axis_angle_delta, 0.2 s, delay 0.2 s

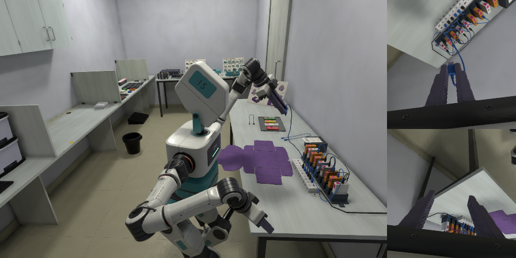R 427 -328 213, 33 47 -82, -82 57 0, 70. L 447 125 485, 58 19 -79, 17 92 35, 15. Base. Camera 479 -968 860, -38 83 -40, 92 40 -6

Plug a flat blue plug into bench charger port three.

right position: 0.1 -0.1 -0.1; rotation: 0.59 0.78 -0.20 0.1
left position: 0.2 -0.1 -0.1; rotation: 0.45 0.83 0.34 0.3; gripper: 0.0
base: 0.1 0.0 -0.1
